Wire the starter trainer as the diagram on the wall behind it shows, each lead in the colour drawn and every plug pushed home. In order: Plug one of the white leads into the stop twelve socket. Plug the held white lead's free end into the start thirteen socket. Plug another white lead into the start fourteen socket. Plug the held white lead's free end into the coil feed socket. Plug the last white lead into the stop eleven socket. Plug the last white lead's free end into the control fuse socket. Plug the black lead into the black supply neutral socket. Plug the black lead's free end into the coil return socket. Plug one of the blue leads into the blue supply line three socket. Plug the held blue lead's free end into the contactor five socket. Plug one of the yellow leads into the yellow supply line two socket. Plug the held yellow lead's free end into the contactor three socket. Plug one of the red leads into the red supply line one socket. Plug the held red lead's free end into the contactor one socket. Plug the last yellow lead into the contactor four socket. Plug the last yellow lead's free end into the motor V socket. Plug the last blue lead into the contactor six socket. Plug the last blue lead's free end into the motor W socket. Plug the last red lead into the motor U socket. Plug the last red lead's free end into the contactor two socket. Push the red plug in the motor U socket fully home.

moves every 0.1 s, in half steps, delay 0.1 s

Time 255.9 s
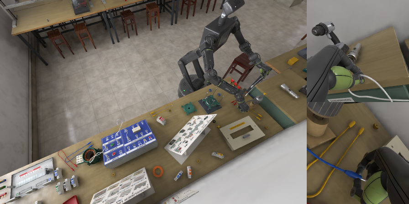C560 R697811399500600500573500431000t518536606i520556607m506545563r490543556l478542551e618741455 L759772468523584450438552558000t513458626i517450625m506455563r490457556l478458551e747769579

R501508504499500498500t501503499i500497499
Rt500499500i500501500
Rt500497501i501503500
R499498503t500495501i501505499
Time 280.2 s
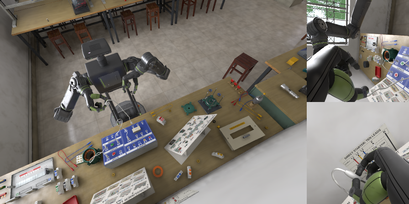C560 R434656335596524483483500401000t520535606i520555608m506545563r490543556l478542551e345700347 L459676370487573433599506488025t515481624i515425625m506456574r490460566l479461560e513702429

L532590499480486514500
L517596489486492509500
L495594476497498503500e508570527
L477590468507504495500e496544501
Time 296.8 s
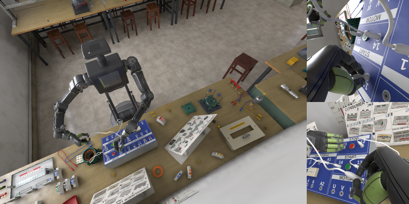C560 R366764327577551538546497411000t518535606i519554608m506545563r490543556l478542551e288758397 L425769305497564423598488486004t514462624i522443626m503443626r488450622l472448610e477745405

Lt500511500i500490500m500491500r500482501l500485500
Lt501511500i500489500m500490500r500484500
L501496504t501507500i499494500m501493500r500490499l500492500
Li499499500m501498500r500497499l500495499
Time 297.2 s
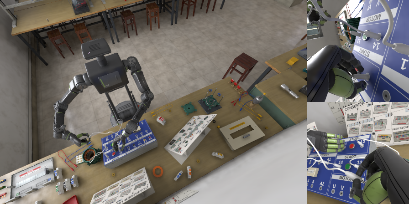C560 R366764327577551538546497411000t518535606i519554608m506545563r490543556l478542551e288758397 L425770305497564423598488486021t514471624i522434625m503435626r488435623l472436610e477745405

Rt499510495
hold
L501490513
L497476531e525494510
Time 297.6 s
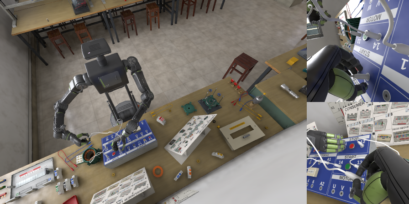C560 R366764327577551538546497411000t518534606i519554608m506545563r490543556l478542551e288758397 L425769305497564423598488486025t515474624i521433625m504433625r488433622l472431609e478745406

L492466548
L487458556
R523488510506504504500 L485458561
R562472522517512511500 L484456564503500501500
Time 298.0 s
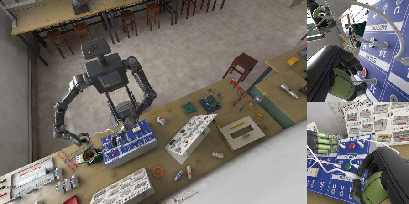C560 R367764327577551538545497411000t518534606i519554608m506545563r490543556l478542551e288757397 L423762315497563423598488486025t515474624i521433625m504433625r488433622l472431609e486744409

R589458532523518515500 L493456567503500503500
R600456537523520515500 L510458567505500507500
R600460539519522510500 L527462565507500508500
R600462539513522506500 L539464564509498512500
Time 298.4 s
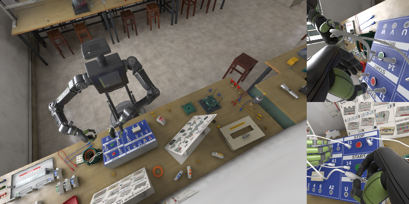C560 R383758333576553537535514407000t518534606i519554608m506545563r490543556l478542551e285748390 L422754327496565424599490487025t515474624i521433625m504433625r488433622l472431609e492743413

R600466539507522502500e560534445 L547464563509498512500
R602468538504520499500 L552464564511498511500
R602472538499520492500 L552466564511496511500
R602474538495518487500 L551466562509496514500
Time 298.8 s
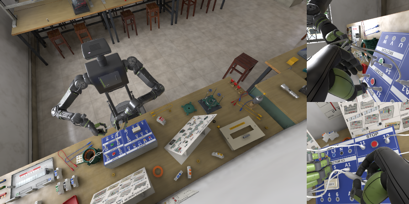C560 R407750341581552526518520404000t518534606i519554608m506545563r490543556l478542551e302756376 L433746342492570429599500488025t515474624i521433625m504433625r488433622l472431609e504742425

R602480538493514481500 L552466564509498514500
R602484538491512476500 L554466563511498511500
R602486538490508467500 L554466563511496511500
R601490536488502464500 L551466562511496511500
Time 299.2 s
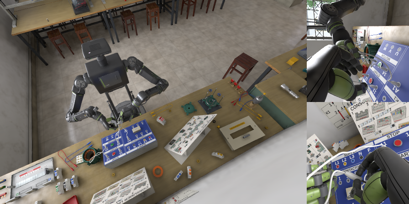C560 R429746348591540515511512401000t517534606i519555608m506545563r490543556l478542551e325771376 L444739356487573433599510491025t515474624i521433625m504433625r488433622l472431609e513741437

R601496535487498460500e586566557 L551466562509498512500
R601500535487494456500t502512494i503488493e579560566 L551466562509498512500
R576502527490494463500e560544556 L537474548508498510500
R535500514495498481500e528520530 L517488523
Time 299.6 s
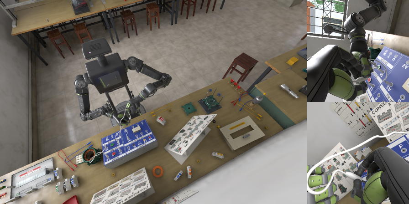C560 R452744356598512516516500401000t517535606i519555609m506545563r490543556l478542551e341783388 L455733369482576437598519494025t515474624i521433625m504434625r488433622l472431609e519739450

hold
hold
hold
R498498501
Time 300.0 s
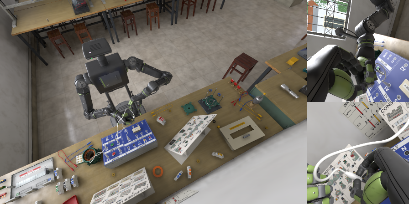C560 R454744356599508515516498401000t517535606i519555609m506545563r490543556l478542551e342784389 L456732370481576439598520495025t515474624i521433625m504434625r488433622l472431609e519739450

hold
R499496503 L498498501
R499496503 L496500500
hold
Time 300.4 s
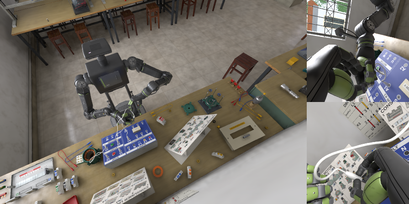C560 R454744356598508515516498401000t517535606i519555609m506545563r490543556l478542551e342784389 L456732370481576438598520495025t515474624i521433625m504434625r488433622l472431609e519739450

hold
hold
hold
L498506488494498500500
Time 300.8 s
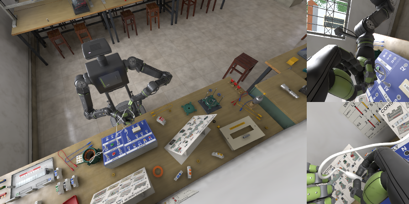C560 R454744356598508515516498401000t517535606i519555609m506545563r490543556l478542551e342784389 L456732370481576438598520495025t515474624i521433625m504434625r488433622l472431609e519739450

L496514474485496501500
L496516467484496502500e494518502
L495514465486496503500
L495514465488498502500
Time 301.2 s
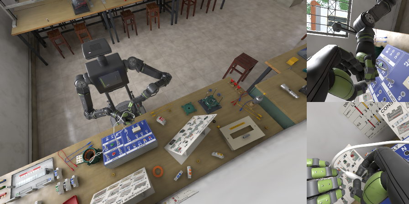C560 R454744356598508515516498401000t517535606i519554609m506545563r490543556l478542551e342784389 L456735364482570431598521495025t515474624i521433625m504434625r488432622l472431609e517743450

L494512466492498501500
L497506480
hold
L498498501
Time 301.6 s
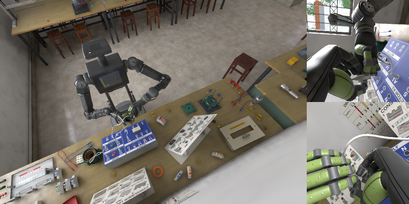C560 R454744356599508515516498401000t518535606i519554609m506545563r490543556l478542551e342784389 L455737358482567428598522495025t515474624i521433625m504434625r488432622l472431609e516745448

hold
hold
hold
hold
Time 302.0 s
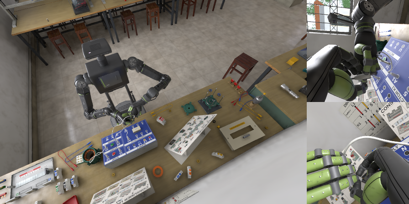C560 R454744356598508515516498401000t518534606i519554609m506545563r490543556l478542551e342784389 L455737358482567428598522495025t515474624i521433625m504434625r488432622l472431609e516745448

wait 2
L496498500
L495498498t500495500i500505500m500505500r500505500l500505500
hold
Lt500495500i500505500m500505500r500505500l500505500
L498498501t500496500i500506500m500506500r500505500l500505500
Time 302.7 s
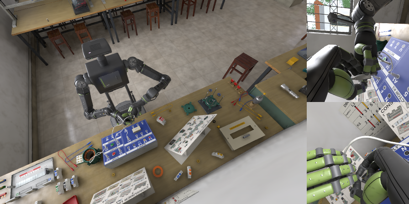C560 R454744356598508515516498401000t518534606i519554609m506545563r490543556l478542551e342784389 L455737358482567428598522495017t515469624i521437626m504438626r488437622l472435609e516745447

Lt500496500i500501500m500505500r500505500l500505500
Lt500496500m500506500r500505500l500505500
Lt500496500m500506499r500505500l501505500
Lt500501500m500506500r500505500l500504500
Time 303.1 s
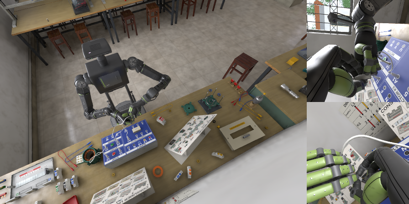C560 R454744356599508515516498401000t518534607i519554609m506545563r490543556l478542551e342784389 L455737358482567428598522495010t515466624i521438626m504444626r488442622l472441609e516745447

Lt500499500i500502500m500501500r500505500l500504500
Lt501491497i500507498m500502498l500504500
Lt501482494i499511497m500504497
Lt502480493i499511496m500505497r500501500
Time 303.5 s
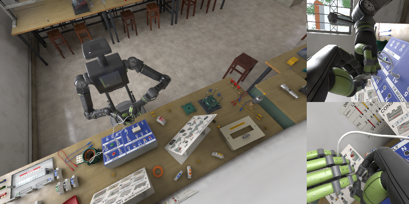C560 R454744356598508515516498401000t518534607i519554609m506545563r490543556l478542551e342784389 L455737358482567428598522495006t515464624i521440625m504446625r487448622l472446609e516745447

hold
Lt501486495i500507497m501504498
Rt500512494 Lt501487495r500501500
Li500508498
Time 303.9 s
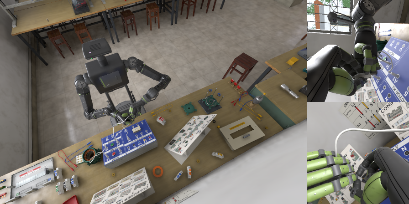C560 R454744357599508515516498401000t517534607i519554609m506545563r490543556l478542551e342784389 L455738358482567428598522495003t515462624i521441625m504447625r487448622l473447609e516745447

Lt501485494i500509497m500505498
Lt501487496i499508498
Rt501509496i502492495 Lm500504498
Rt500503499i500497499 Lt501485495i499509497m500504498
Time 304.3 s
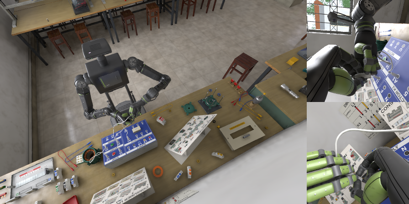C560 R454744356599508515516498401000t517535607i519554609m506545563r490543556l478542551e342784389 L455738358482567428598522495003t516461624i521440625m504447625r487449622l473447609e516745447

Rt500499500i500501500 Lt501487495r500501500l500501500
Rt500496500i499504500
Rt500494500i499507499m500500501 Lt501485494i500510497m501505498
Rt500490501i498513499m500499505r500497503l500499501 Lt501487495i500509497
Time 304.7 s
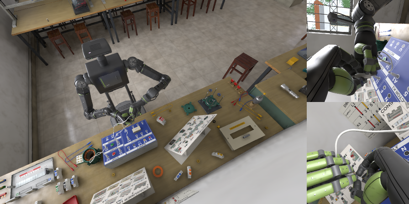C560 R454744356599508515516498401004t516532607i518557609m506545563r490543556l478542551e342784389 L455738358482567428598522495002t515461624i521440625m504448625r487449622l472448609e516745447

Ri499509499m500500506r500498506l501498505 Lm501504499
Rt501499500i500504500m500500506r500499505l500498504
R496500501t501503499m500500506r500500503l501498506
R489510500i500499500m500499505r500500502
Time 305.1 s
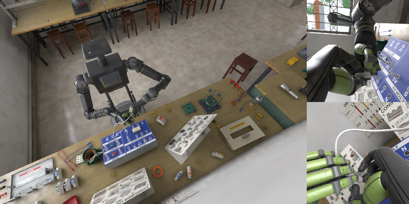C560 R454744356598508515516498401015t517525607i517567608m506544569r490541561l478540555e342784389 L455738358482567428598522495001t515460623i522440626m504448625r487449622l472448609e516745447

R477518496r500500502l501499504
R461518493m500500502r500500502
R447510490501500502500r500500502
R433504482503500507500r500500502
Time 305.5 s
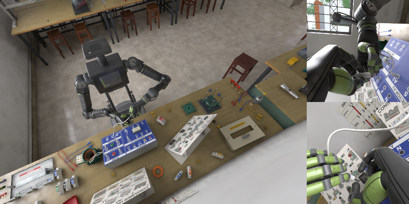C560 R449747355598508515516498401012t517528606i517566608m506543574r490540564l479539559e333783390 L455738358482567428598522495001t515460623i522440626m504448625r487449622l472448609e516745447

R428496474506500515500r500500502 L492498495
R431492464508502527500 L473494469496502495500
R438486455512502536500e441420424 L456492442493504492500
R440486450514502544500e451406416 L447494428492506490500
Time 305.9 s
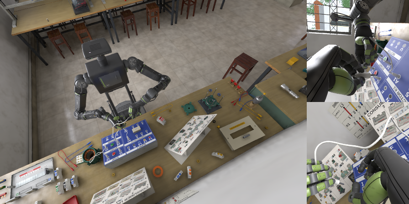C560 R434747349596522515514505401012t517528606i517566608m506544574r490540566l479539560e319772379 L452737353482566427598519494001t515460623i522440626m504448625r487449622l472448609e512744439

R440488448514500548500 L449500427491506488500t501485495i499511497m500504498
R436492449512498549500 L454510430491504486500t502483493i499512496m500505497
R428496452511496545500 L461520431491504486500t502481492i499513495
R418506458506490538500 L469532435489506487500m500506497r500501499l500501500
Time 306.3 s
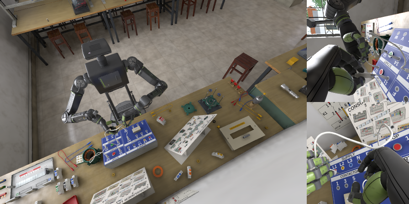C560 R420747337584552519510519402012t517528606i517566608m506544574r490540566l479539560e311752367 L441739337485564424599510489000t515460623i522440626m504449625r487449622l472448609e503743424

R409514464501484530500 L476542436489506487500
R403526475495478515500 L486554441489504487500
R403538487491474499500 L493560447491504486500
R413542501485472484500 L502562459492504490500
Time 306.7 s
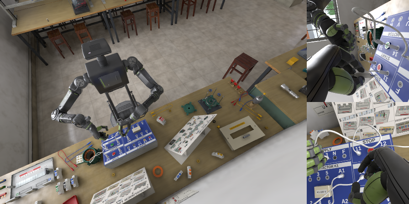C560 R400753330570565529520521404012t517528606i517566608m506544574r490540566l479539560e294742374 L437749323488560421599500485000t515459623i522439626m504450624r487450621l472449609e495745417

R425540511483472477500 L507558467493504492500
R438538517483476472500 L509546477495502493500t502485494i498513496m501503498
R449538517485478471500 L507534485497500497500t501489496i498511497m501502499
R459532516486484475500 L507524491497500499500
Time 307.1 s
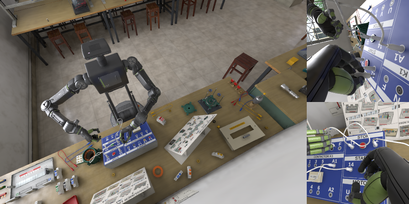C560 R385761333574556536541506409012t517528606i517566608m506544574r490540566l479539560e281735388 L438760316489557419598494482000t515459623i522439626m504450624r487450621l472449609e491749416

R476516511492492486500e495528527 L505512496
Re500508506 Lr500501500
R501498504498498501500
hold
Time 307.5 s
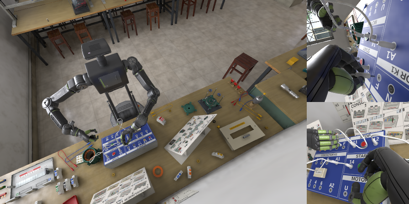C560 R380764334577551538546497411012t517528606i517566608m506544574r490540566l479539560e280739392 L438763314489557418598493482000t515459623i521439626m504450624r487450621l472449609e491749416

hold
hold
hold
R502496506 L501496504
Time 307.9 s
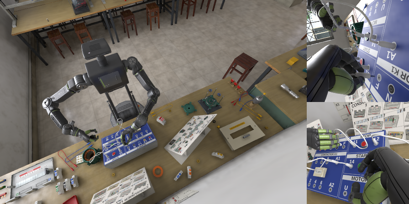C560 R380764334577551538546497411012t517528606i517566608m506544574r490540566l479539560e280739392 L438763314489557418598493482000t515459623i521439626m504450624r487450621l472449609e491749416

hold
hold
R501498504 L501496502
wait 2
L504502499507498497500
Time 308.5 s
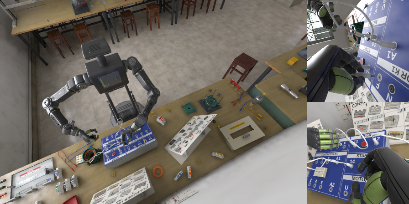C560 R381764335577551538546497411012t517528606i517566608m506544574r490540566l479539560e280739392 L438763314489557418598493482000t515459623i521439626m504450624r487450621l472449609e491749416

L507506495512496498500
R501498502 L506504493510496498500
L504506499504498499500
L504504500
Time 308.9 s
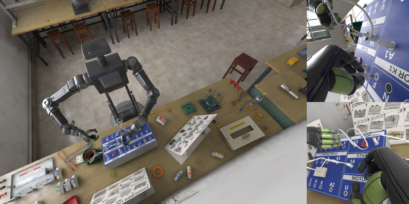C560 R381764334577551539546497411012t517528606i517566608m506544574r490540566l479539560e280739392 L439764313491562422598493484000t515459623i521439626m504450624r487450621l472449609e489747413

L503504501
hold
hold
hold
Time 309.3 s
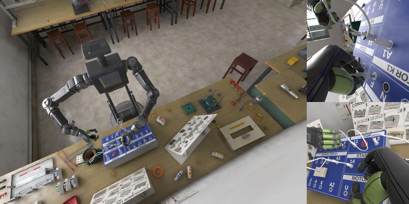C560 R381764335577551538546497411012t517528606i517566608m506544574r490540566l479539560e280739392 L440765313492562422598493484000t515459623i521439626m504450624r487450621l472449609e489747413

hold
L504504500
L506512498499500503500
L507516495
L508520493500500500500t502486495i499512496m500503499
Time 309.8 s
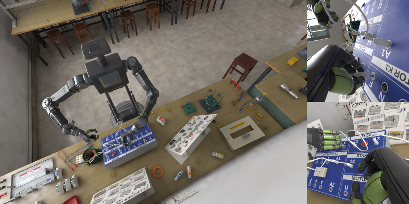C560 R380764335577551538546497411012t517528606i517566608m506544574r490540566l479539560e280739392 L440767312491561422598494483000t515459623i521439626m504450624r487450621l472449609e489748414

L507520491t502484494i499513495m500504498
L510520492t503482493i499514495
L510520492t503483493i499515495e497498497
hold
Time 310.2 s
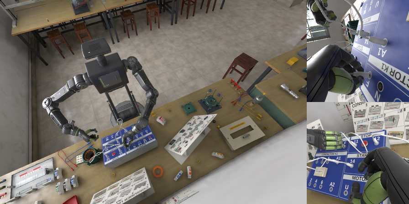C560 R380764335577551538546497411012t517528606i517566608m506544574r490540566l479539560e280739392 L440768311490561421598494483000t514457623i521438626m504450625r487450621l472449609e488748413

L512518491
L512518491
L507518495
L504516500
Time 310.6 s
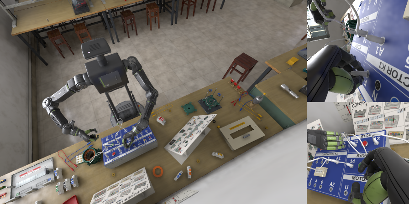C560 R380764335577551538546497411012t517528606i517566608m506544574r490540566l479539560e280739392 L441770310490561421598494483000t513456622i521437627m504450624r487451621l472449609e487748413

L505514502
L507510502
L502500506
L497490510
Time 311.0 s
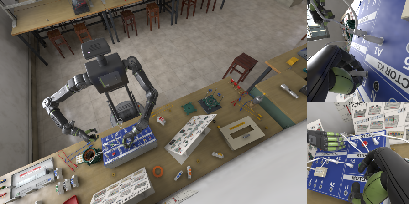C560 R380764335577551538546497411012t517528606i517566608m506544574r490540566l479539560e280739392 L441770311491561421598494483000t513457622i521438627m504450624r487451621l472449609e487748413

L497488510
hold
hold
hold
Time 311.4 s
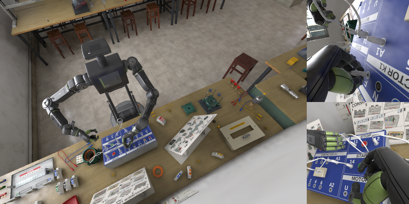C560 R381764334577551538546497411012t517528606i517566608m506544574r490540566l479539560e280739392 L440769311491561422598493483000t514457623i521438627m504450624r487451621l472449609e488748413

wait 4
L501496504
Lt503491496i499511496m500499499r500496501l499496501
Lt502505500i499502498m500491500r500492500l499488501
Lt501515502i500496499m500485502r500483500l500486500
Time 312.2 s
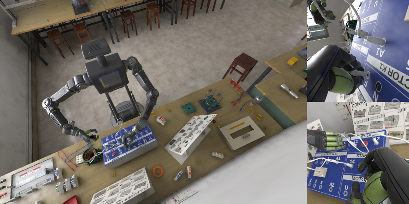C560 R381764334577551538546497411012t517528606i517566608m506544574r490540566l479539560e280739392 L441769311491561422598493483000t514458623i521438627m504449624r487449622l472447609e488748413

Lt502516502i500495499m500486501r500485500
Lt501513502i500494500m500491501r500488500l501493500
Lt500505500i500498500r500494500l500495500
Lr500499500
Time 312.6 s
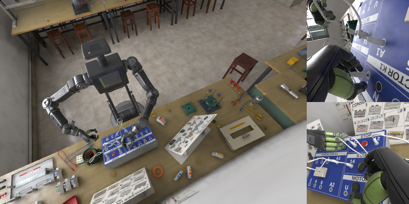C560 R381764335577551538546497411012t517528606i517566608m506544574r490540566l479539560e280739392 L441769311491561422598493483025t515474625i521433625m504434625r487432622l472433609e488748413

Lt500499500r500501500l500498500
hold
Lr500501500
hold
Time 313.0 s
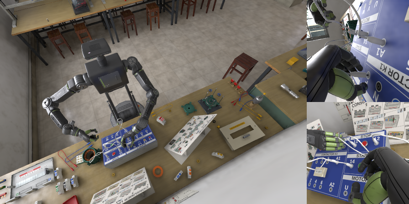C560 R381764334577551538546497411012t517528606i517566608m506544574r490540566l479539560e280739392 L441769311491561422598493483025t515473625i521433625m504434625r487432622l472430609e488748413

hold
L498496505497500497500
L495492508492500495500
L493492511489500493500
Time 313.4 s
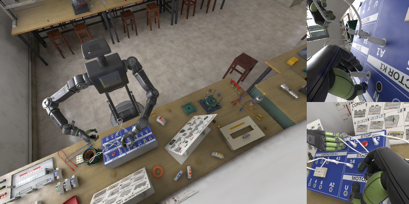C560 R381764334577551538546497411012t517528606i517566608m506544574r490540566l479539560e280739392 L440769311492560421598491483025t515473625i521433625m504434625r487433622l472430609e489749414

L495492510491500493500
L499494509494500496500
L500496504
hold
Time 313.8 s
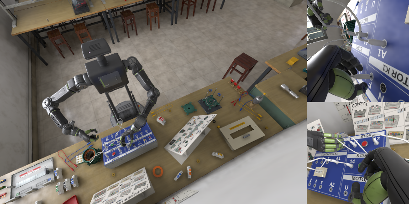C560 R381764335577551538546497411012t517528606i517566608m506544574r490540566l479539560e280739392 L439767313494556417598487484025t515473625i521433625m504434625r487433622l472430609e490749415

Lt500494500i500505500m500505500r500505500l500505500
hold
Lt500494500i500505500m500506500r500505500l500506500
Lt500495500i500505500m500506500r500505500l500506500
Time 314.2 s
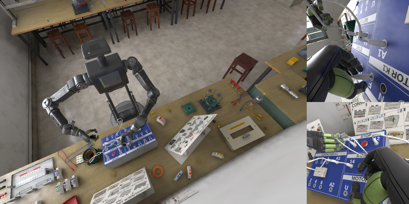C560 R381764334577551538546497411012t517528606i517566608m506544574r490540566l479539560e280739392 L439768313494556417598487484016t515468625i521437625m504438625r487437622l472435609e490749415

Lt500495500i500505500m500505500r500505500l500506500
Lt500495500i500506500m500506500r500505500l500506500
Li500506500m500506500r500505500l500506500
Lt500495498i500503499m500502499r500507500l500506500
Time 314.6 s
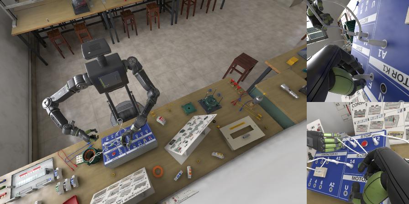C560 R381764335577551538546497411012t517528606i517566608m506544574r490540566l479539560e280739392 L439767313494556417598487484007t515465625i521442626m504444626r487443622l472442610e490749415

Lt501485495i499508497m501505497r500508500l501506500
Lt502476491i499512495m501507496
Lt502475490i499514495
Lm500508497
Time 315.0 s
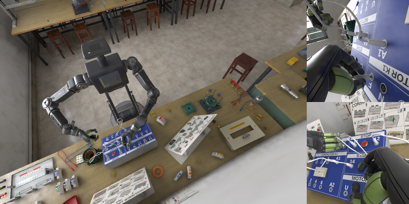C560 R381764335577551538546497411012t517528606i517566608m506544574r490540566l479539560e280739392 L439767313494556417598487484004t515463625i521443626m504444626r487451622l473449610e490749415

hold
hold
hold
hold
